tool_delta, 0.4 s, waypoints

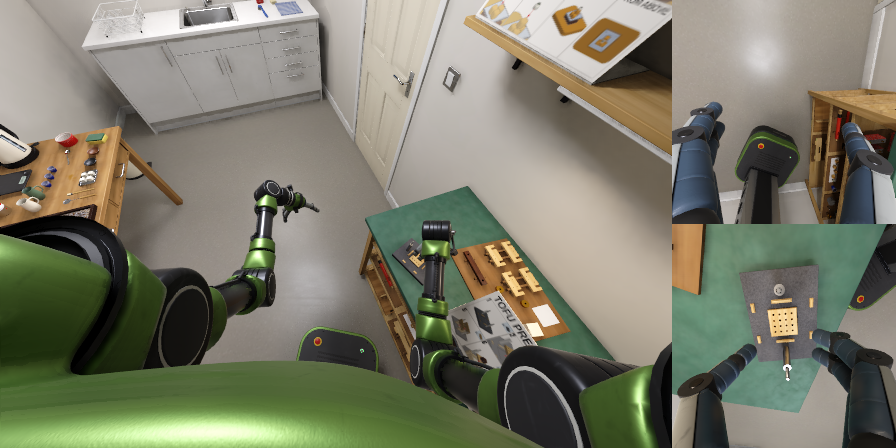R 352 810 358, -1 100 -1, -78 -1 -63, 61, tips 0 -39 146, 12 39 147, -12 39 147. L -158 844 547, 7 99 15, 97 -11 22, 126, tips 0 75 145, 12 -74 147, -12 -74 147. Base. Head 10 59. Camera 1783, 0 86 51, 100 0 0

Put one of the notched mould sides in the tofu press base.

R503490464500500500499t500500500i500500500m500500500 L500500500 B500500500
